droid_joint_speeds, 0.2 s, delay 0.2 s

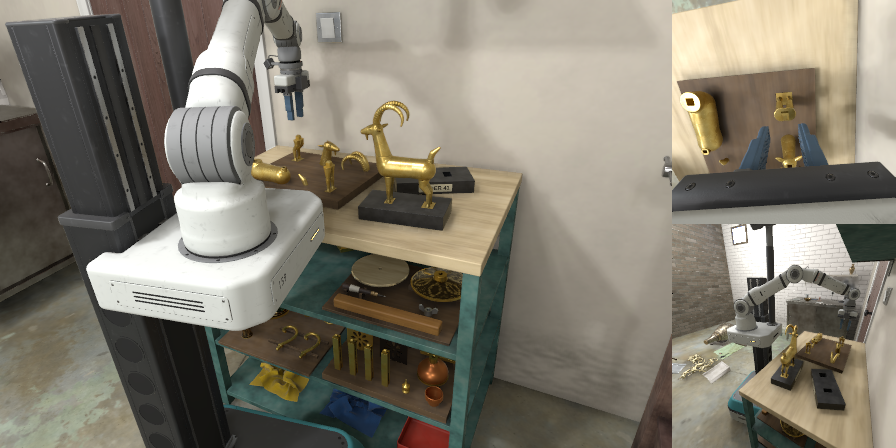R joints -102 55 58 0 68 117, -86 689 167, 0 0 -100, 27 96 0, 35. Torso joints 525. Base. Camera 451 -588 497, -28 84 -46, 96 29 -6

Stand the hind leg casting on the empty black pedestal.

[0.00, 0.01, -0.01, 0.00, 0.00, 0.00, 0.69, 0.000, 0.000, 0.000, 0.00]
